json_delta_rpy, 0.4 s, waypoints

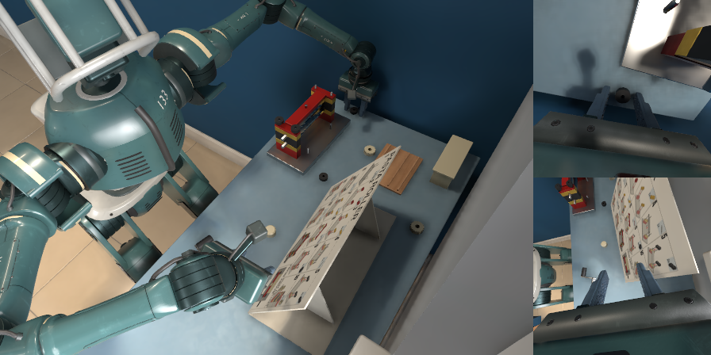R 458 -90 278, -7 57 -82, 100 5 -5, 50. L 313 606 17, -1 0 -100, -100 0 1, 43. Base. Camera 695 -306 950, -39 46 -80, 81 58 -7

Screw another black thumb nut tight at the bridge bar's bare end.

{"right": {"position": {"x": -0.1, "y": 0.5, "z": -0.2}}, "left": {"position": {"x": 0.0, "y": -0.9, "z": -2.0}, "rotation": {"roll": 0.0, "pitch": -0.1, "yaw": 0.0}, "grip": 0.12}, "base": {"forward": -0.1, "left": -0.2, "turn_left": 0.0}}
